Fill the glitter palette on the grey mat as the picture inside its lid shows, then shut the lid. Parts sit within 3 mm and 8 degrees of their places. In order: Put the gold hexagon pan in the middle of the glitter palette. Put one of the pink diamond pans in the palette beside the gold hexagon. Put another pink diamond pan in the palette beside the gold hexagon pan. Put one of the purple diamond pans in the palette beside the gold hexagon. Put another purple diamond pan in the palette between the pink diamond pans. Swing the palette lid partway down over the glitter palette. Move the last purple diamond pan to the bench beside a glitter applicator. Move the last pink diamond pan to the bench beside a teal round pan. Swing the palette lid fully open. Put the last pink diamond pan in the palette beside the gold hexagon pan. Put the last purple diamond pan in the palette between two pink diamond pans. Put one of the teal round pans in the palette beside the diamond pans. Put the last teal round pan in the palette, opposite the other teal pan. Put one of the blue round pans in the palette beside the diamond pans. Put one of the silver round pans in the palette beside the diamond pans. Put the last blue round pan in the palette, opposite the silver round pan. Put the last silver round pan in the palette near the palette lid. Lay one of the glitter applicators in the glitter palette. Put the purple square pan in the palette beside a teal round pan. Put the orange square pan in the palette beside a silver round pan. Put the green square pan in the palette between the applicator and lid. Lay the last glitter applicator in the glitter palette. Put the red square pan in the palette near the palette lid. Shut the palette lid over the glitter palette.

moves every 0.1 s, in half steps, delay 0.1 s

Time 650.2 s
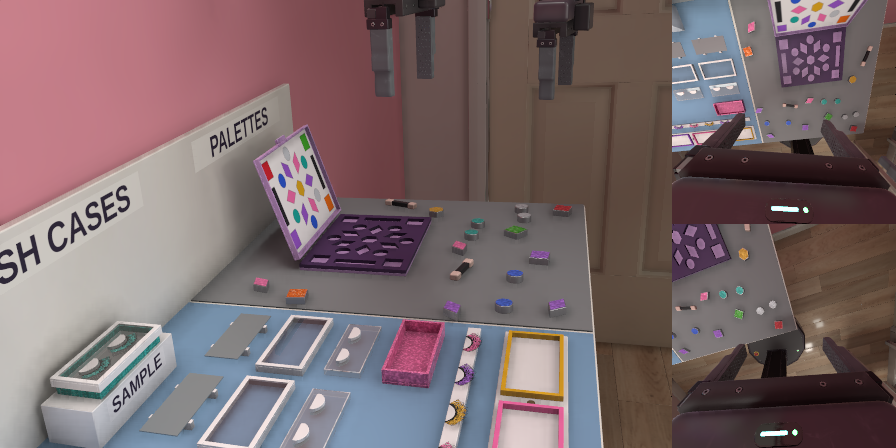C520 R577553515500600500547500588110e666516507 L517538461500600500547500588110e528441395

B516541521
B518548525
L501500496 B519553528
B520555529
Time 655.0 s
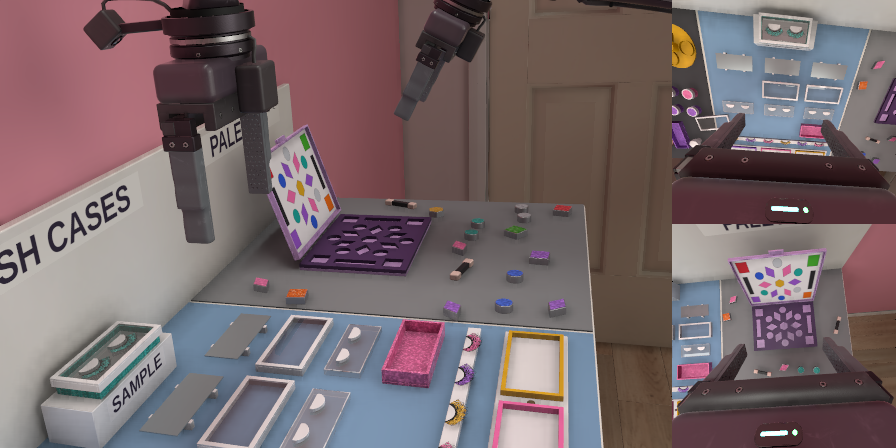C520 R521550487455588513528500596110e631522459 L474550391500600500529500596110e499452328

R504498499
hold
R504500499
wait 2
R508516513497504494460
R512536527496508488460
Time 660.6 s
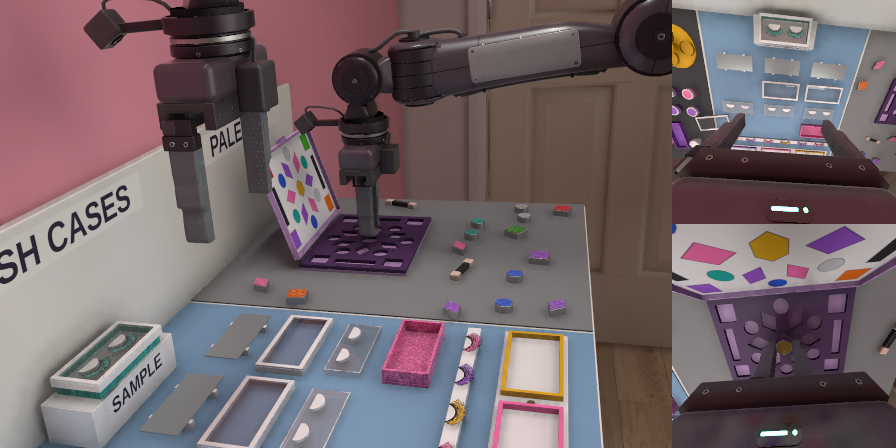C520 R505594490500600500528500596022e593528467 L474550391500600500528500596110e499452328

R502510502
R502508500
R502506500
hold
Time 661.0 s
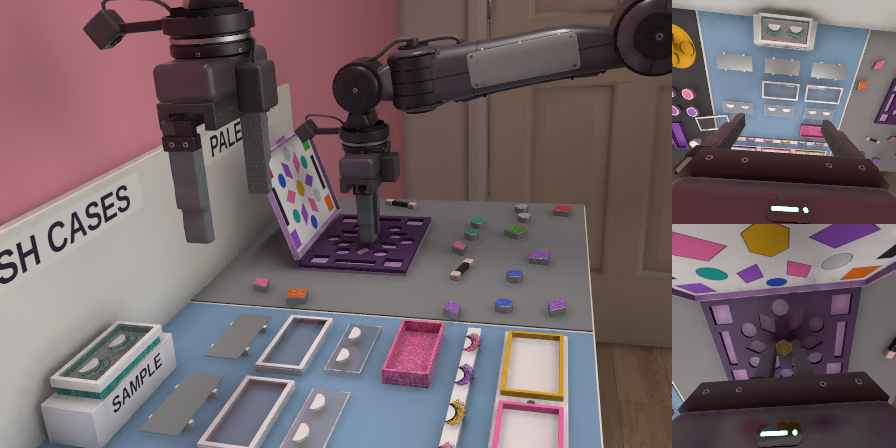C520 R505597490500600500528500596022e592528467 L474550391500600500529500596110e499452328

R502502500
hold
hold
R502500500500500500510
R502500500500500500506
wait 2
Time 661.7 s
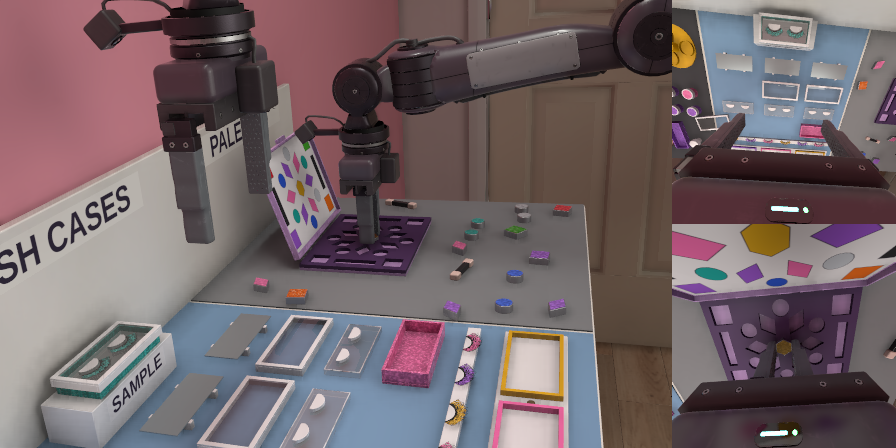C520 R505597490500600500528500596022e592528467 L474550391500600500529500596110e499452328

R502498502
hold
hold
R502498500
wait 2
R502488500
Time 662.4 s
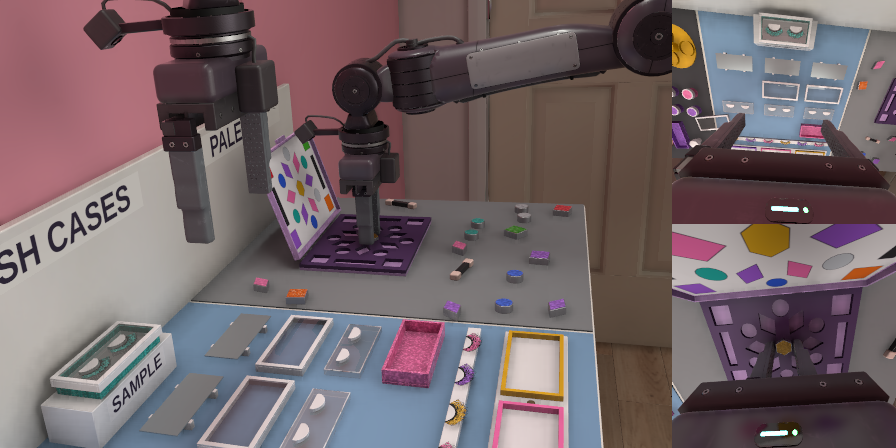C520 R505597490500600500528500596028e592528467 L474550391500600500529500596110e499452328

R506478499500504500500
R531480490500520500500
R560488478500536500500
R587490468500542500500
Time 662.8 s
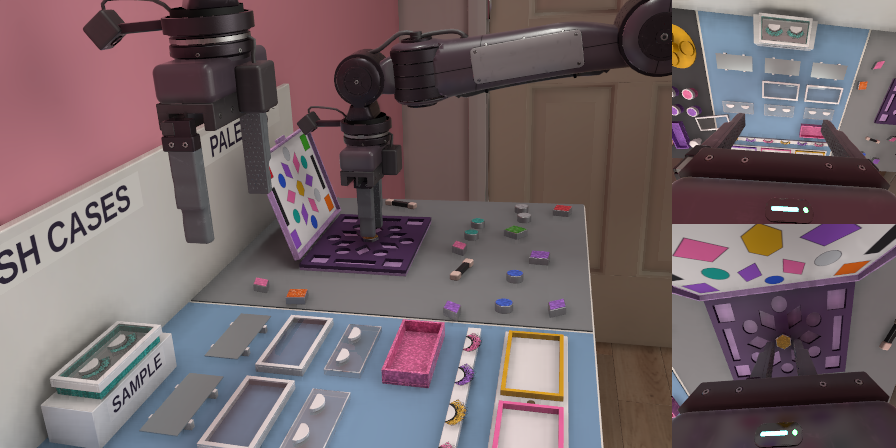C520 R507594489500600500535500594028e595528466 L474550391500600500528500596110e499452328

R602490464500544500500
R598498465500544500500
R583504471500544500500
R556508480500536500500
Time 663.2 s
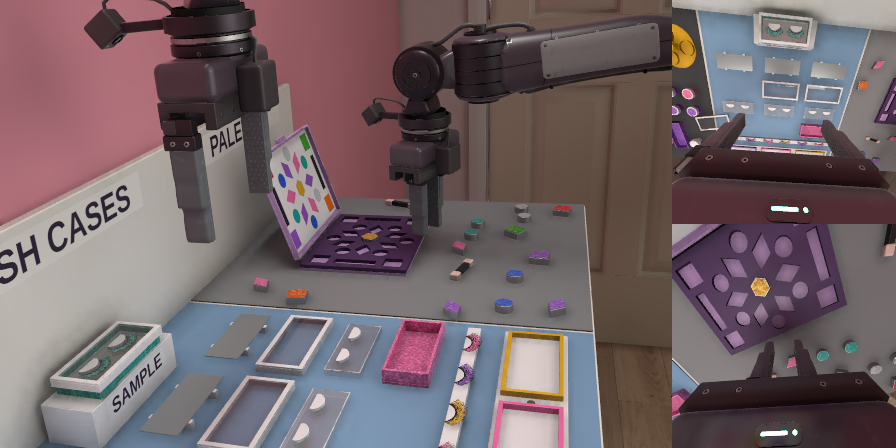C520 R527592482500600500563500577028e615527461 L475550391500600500528500596110e499452328

R533510490500528500500
R514506496500516500500
hold
hold
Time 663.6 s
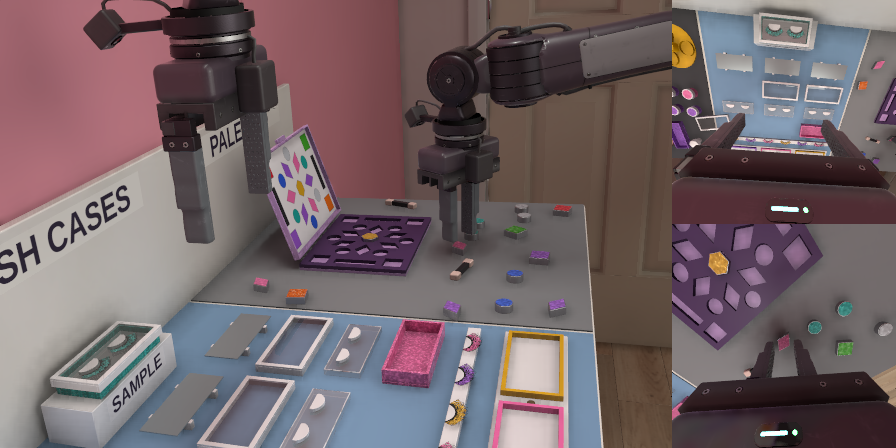C520 R535594479500600500578500562028e623525459 L474550391500600500528500596110e499452328

hold
R504506499500498500500
R504514499500496500500
R502516500
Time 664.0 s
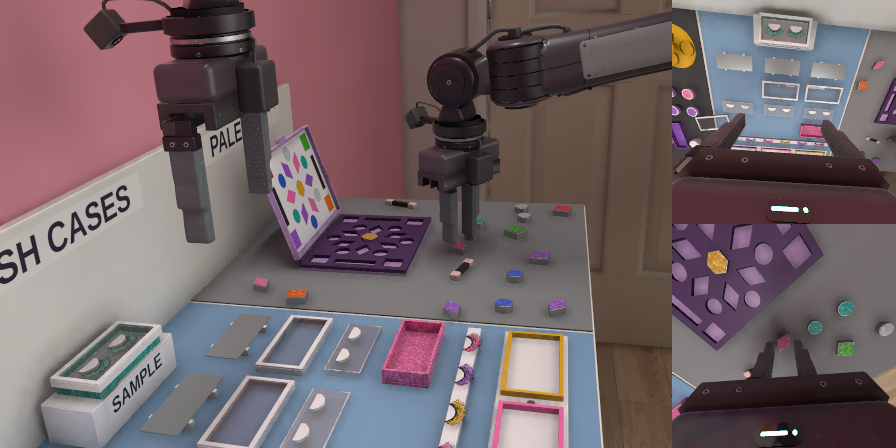C520 R536595479500600500578500563028e623525459 L474550391500600500529500596110e499452328

R500514500
R502510500
R502506500
hold
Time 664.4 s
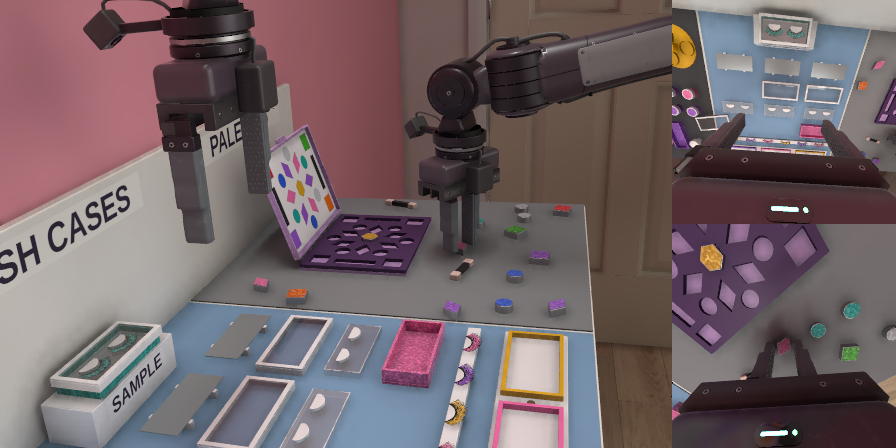C520 R536598479500600500577500563028e622525458 L474550391500600500528500596110e499452328

hold
R502498502500500500485
hold
hold
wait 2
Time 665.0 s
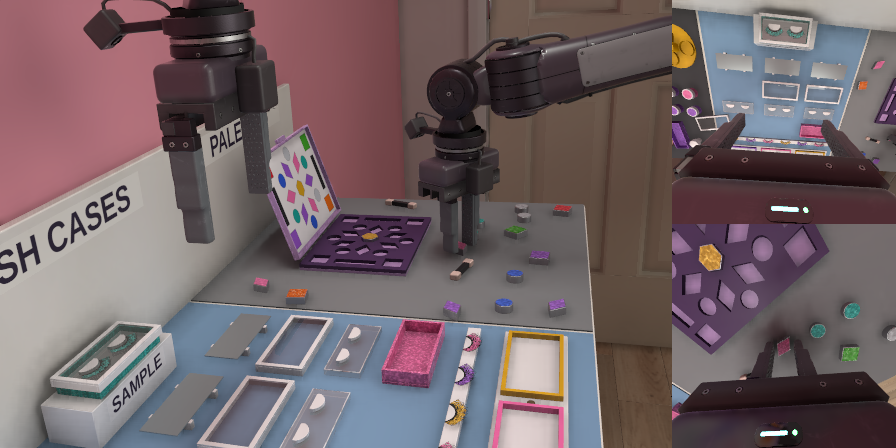C520 R536598479500600500577500563024e622525458 L474550391500600500529500596110e499452328

hold
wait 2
R494488501500508500500
R480476501500516500500
R440476504500526500500
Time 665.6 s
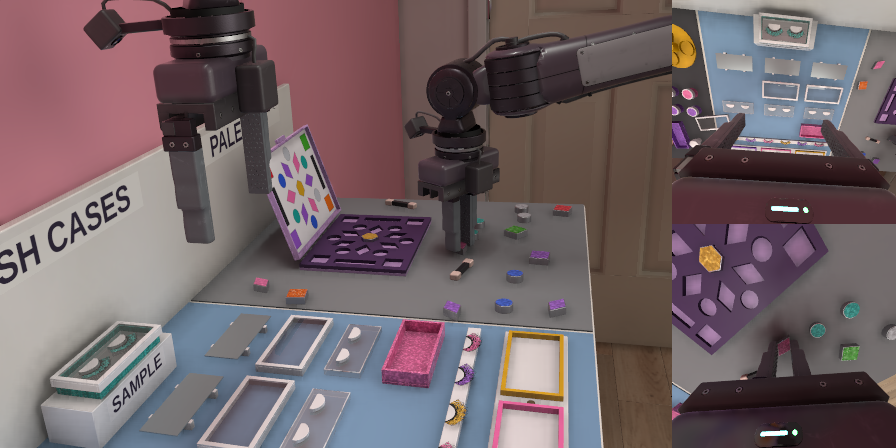C520 R535597479500600500579500562018e621525458 L474550391500600500529500596110e499452328

R398482508500532500500
R376488508498536500500
R380494508498534500500
R414498505500530500500
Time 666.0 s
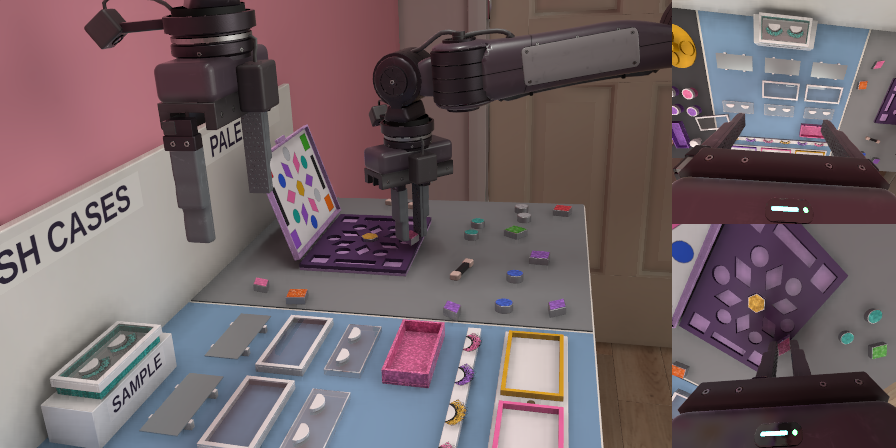C520 R515593480500600500591500542018e603528463 L474550391500600500528500596110e499452328

R454500502502522502500
R484500500500512502500
hold
hold
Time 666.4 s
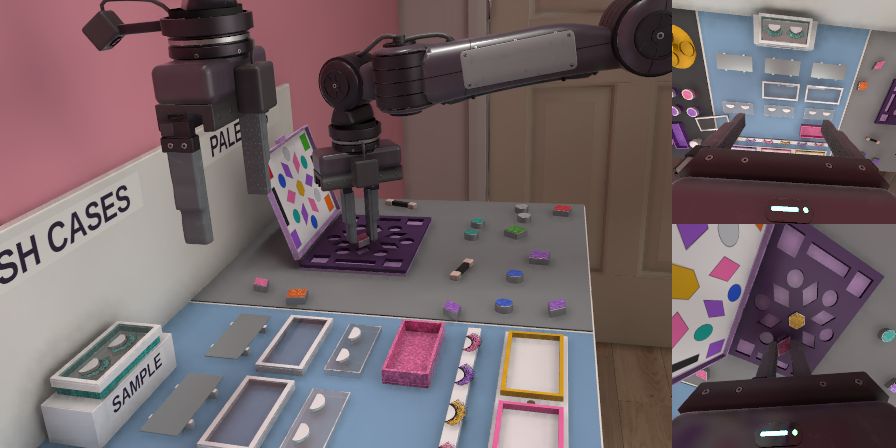C520 R502593481501600500597499526018e589528464 L474550391500600500529500596110e499452328

hold
hold
hold
hold
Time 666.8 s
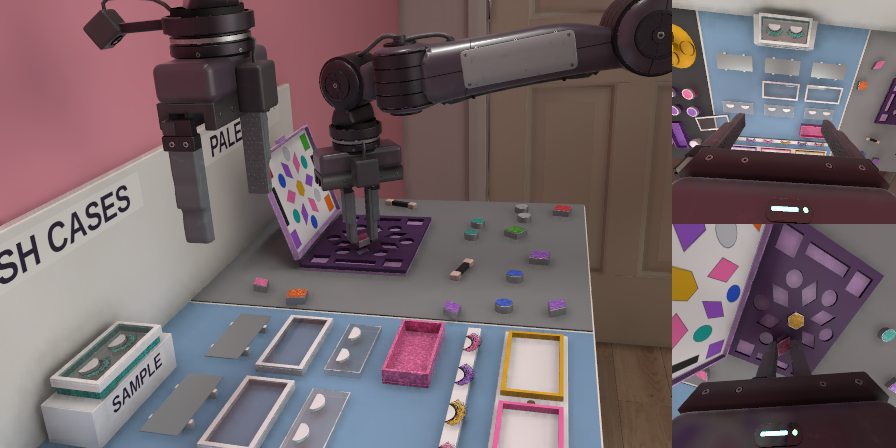C520 R502593481500600500597500526018e589528464 L474550391500600500528500596110e499452328

R502498502
hold
hold
hold
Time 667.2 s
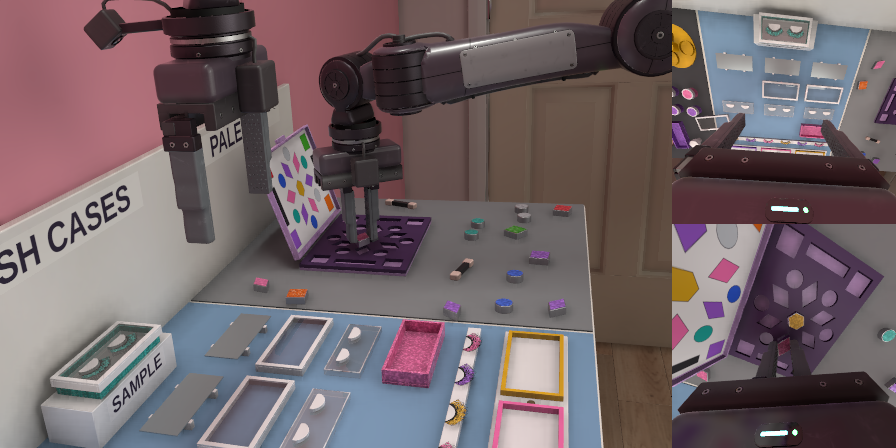C520 R502593481500600500597500526018e589528464 L474550391500600500529500596110e499452328

R502506500
R502512498
R502512500
R502510500
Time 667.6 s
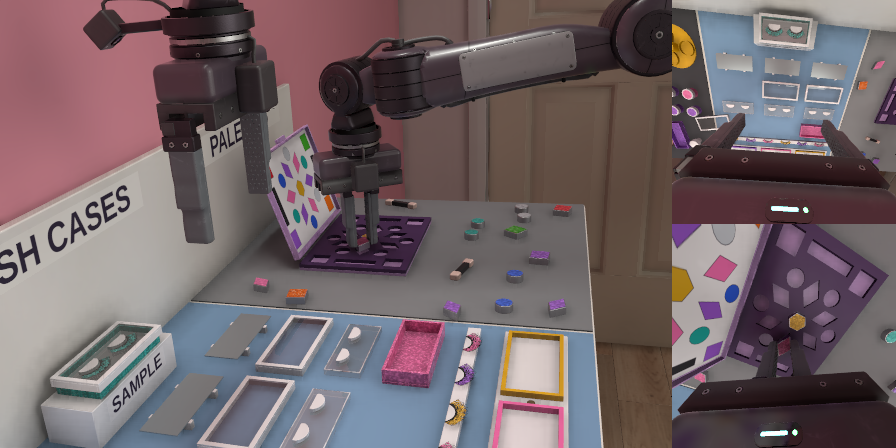C520 R502595481501600500597500526018e588528463 L474550391500600500528500596110e499452328

R502508500
R502508500
hold
hold
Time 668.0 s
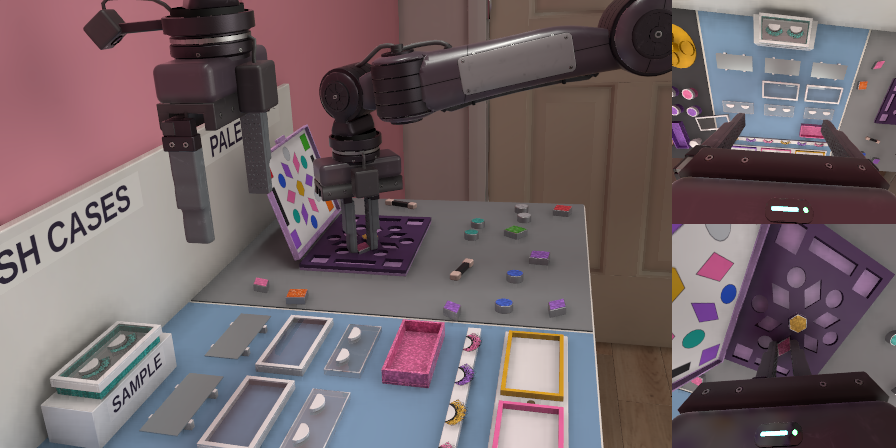C520 R502597481500600500597500526018e588527462 L474550391500600500529500596110e499452328

R502500500500500500510
R502500502500500500506
hold
hold
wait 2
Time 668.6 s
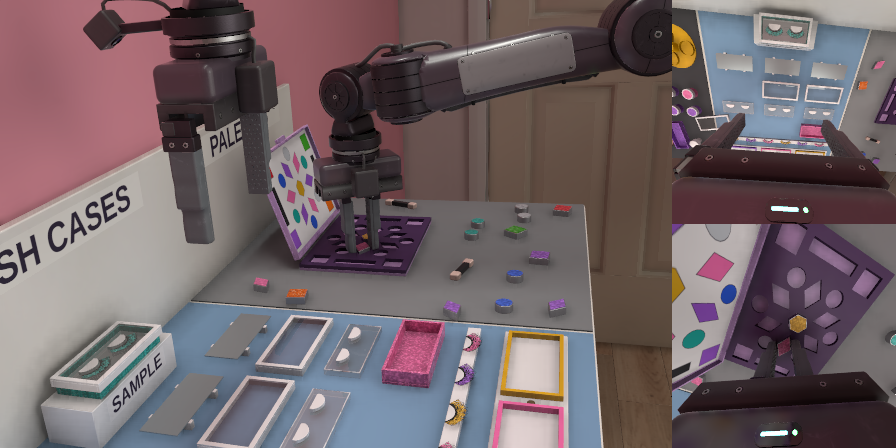C520 R502597481501600500597500526024e588527463 L474550391500600500529500596110e499452328

R502498500
hold
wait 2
R502488500
R501478496500502502500
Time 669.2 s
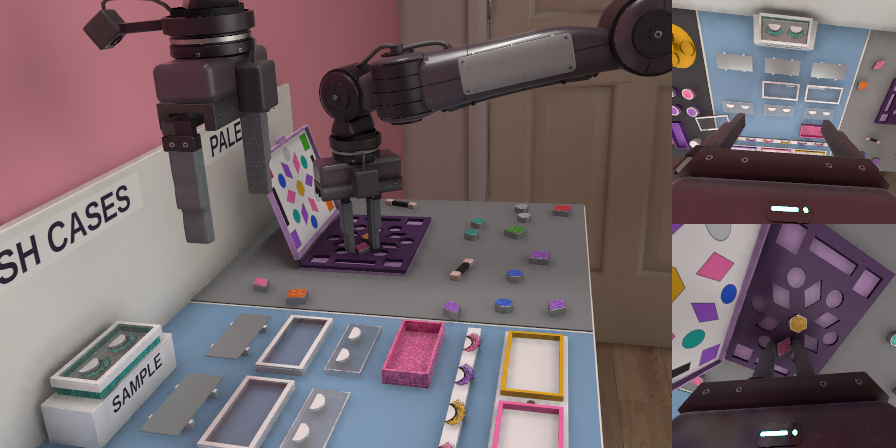C520 R502597481501600500597499526024e588527462 L474550391500600500529500596110e499452328

R497482480500510502500
R495490464500516500500
R494494473
Re499498506
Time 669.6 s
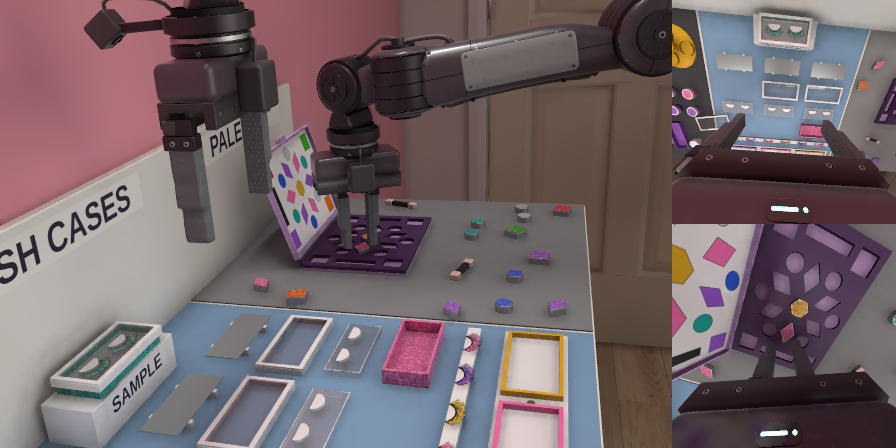C520 R501594476500600500598500519024e588527463 L474550391500600500528500596110e499452328

hold
Re505502509
hold
Re503500510
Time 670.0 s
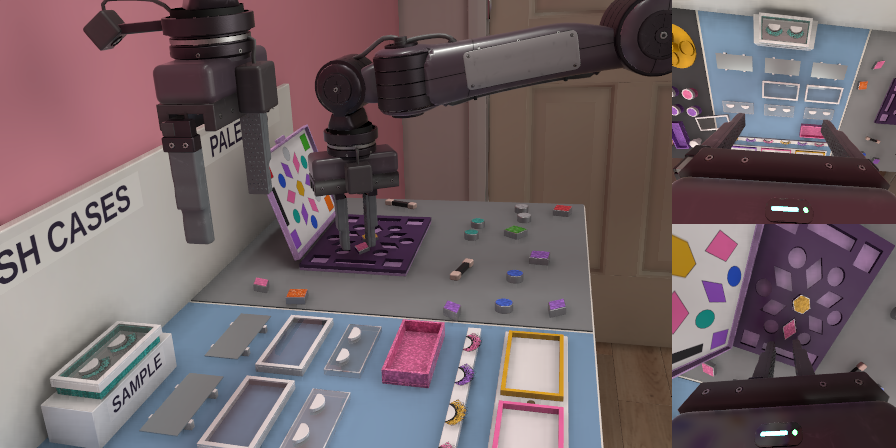C520 R501594475500600500598500518024e589528464 L474551391500600500529500596110e499452328

R502498498
R499498496500502500505e495498509
R476496473500510500500e473496506
R453494452500516500500
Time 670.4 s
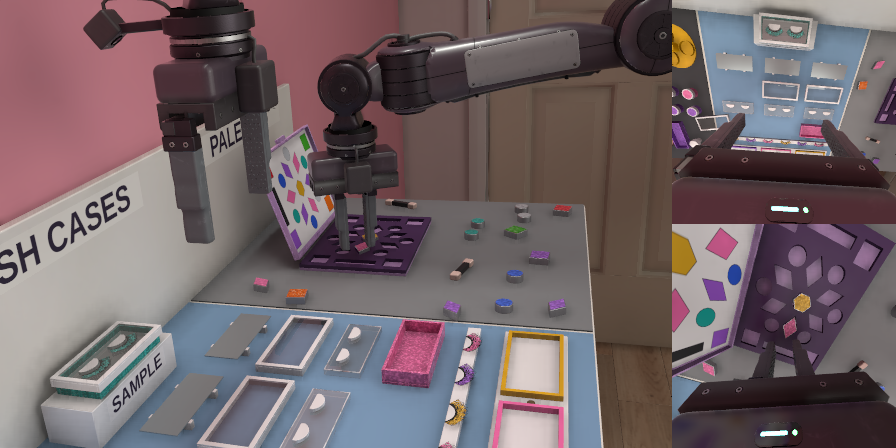C520 R500593474500600501599500517024e590528466 L474550391500600500528500596110e499452328

R436492444498520500500
R431492449498520500500
R428492457500520502500
R427492465500518502500
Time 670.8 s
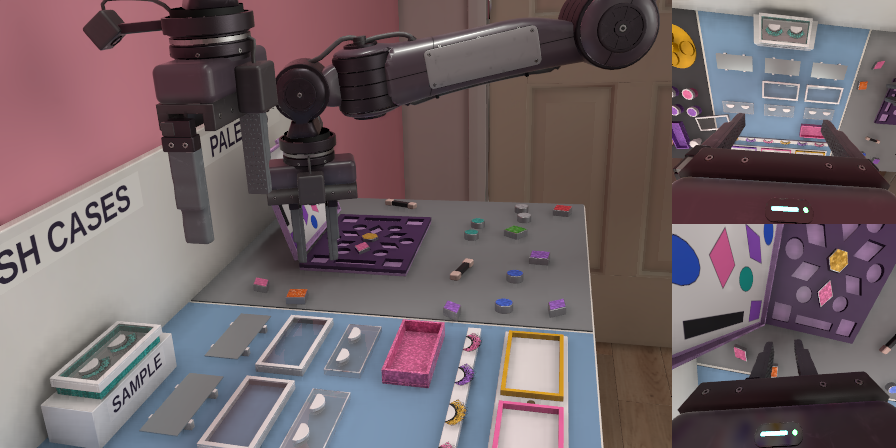C520 R485592463501600500600499502029e577525464 L474550391500600500529500596110e499452328

R430498477500512502500
R440506488e421454498
R459508497e440462506
R478506505e460474503
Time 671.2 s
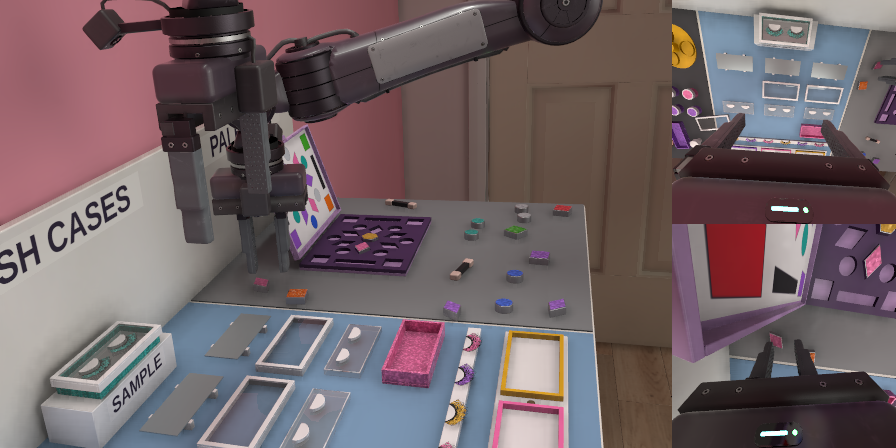C520 R470593458500600501600500495029e560517462 L474550391500600500528500596110e499452328

R495504505e480486501
Re488492502
R504498501500500500500
R504498501
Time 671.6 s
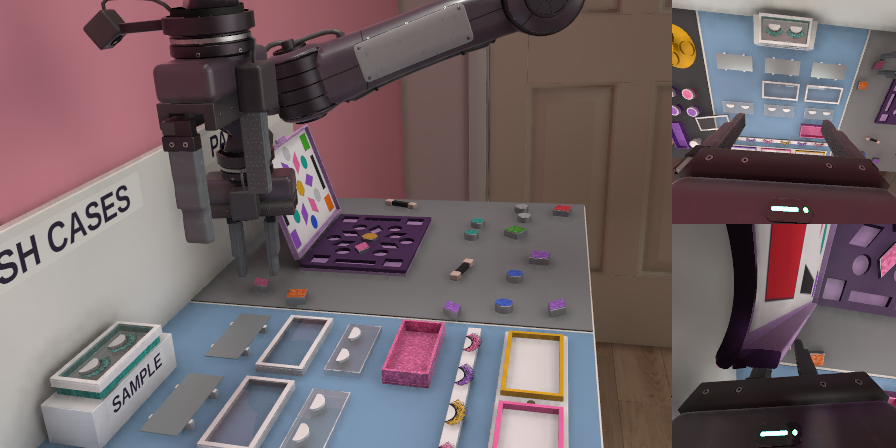C520 R468594459500600500600500495029e556514462 L474550391500600500529500596110e499452328

hold
R504506501
R504512501500502500500
R504512501
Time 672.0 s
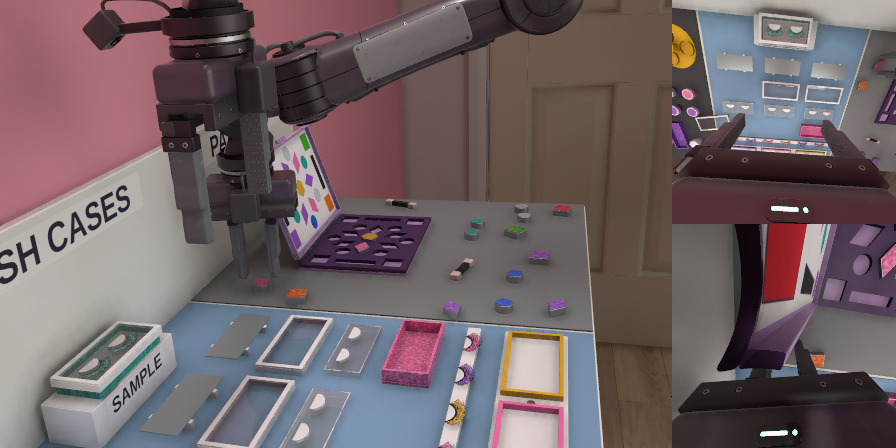C520 R469595459500600500600500495029e556513462 L474550391500600500528500596110e499452328

R502510502
R504508501
R504504501
hold
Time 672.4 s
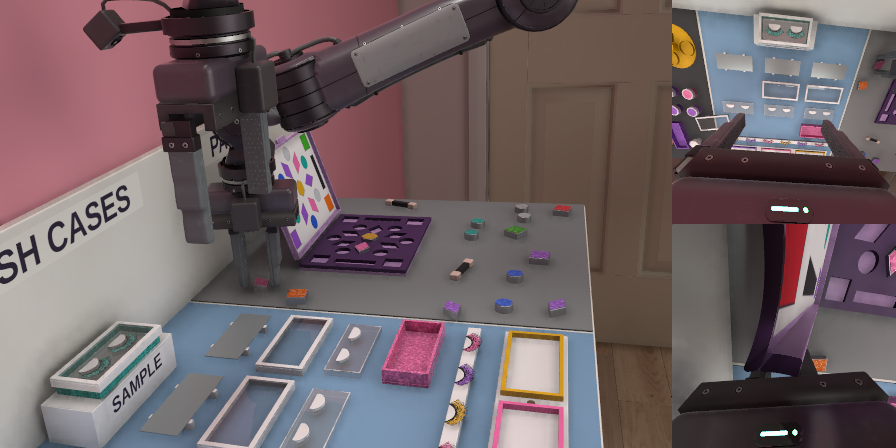C520 R469598459500600500600500494029e554512462 L474550391500600500529500596110e499452328

hold
R504498501500500500484
hold
hold
hold
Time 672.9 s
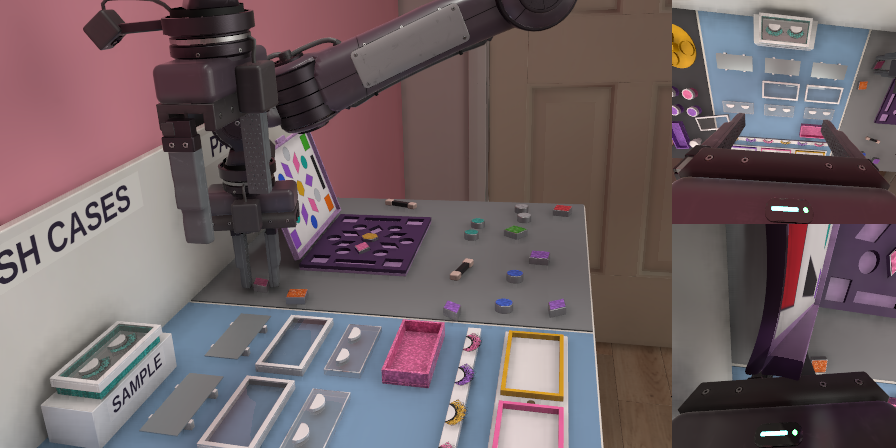C520 R469598459500600500600500494019e554512462 L474550391500600500529500596110e499452328

hold
hold
R502498502498500500494
hold
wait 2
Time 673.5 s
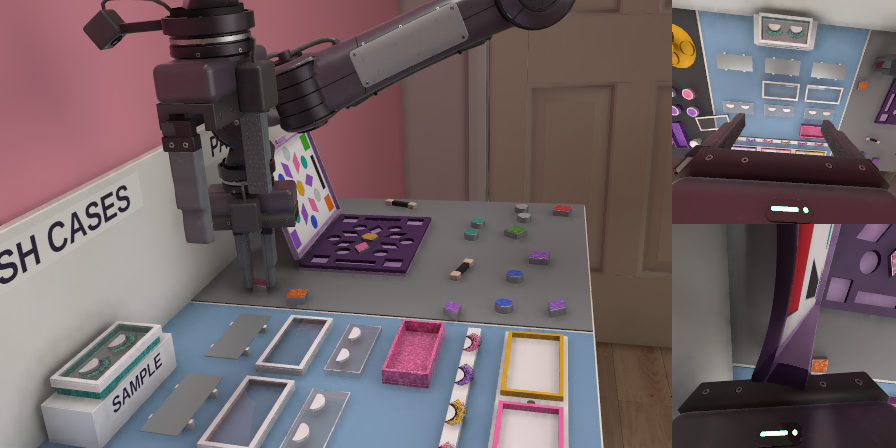C520 R468598459500600500600500494018e554512462 L474550391500600500528500596110e499452328

hold
hold
R508498501
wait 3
R506486499500498502500
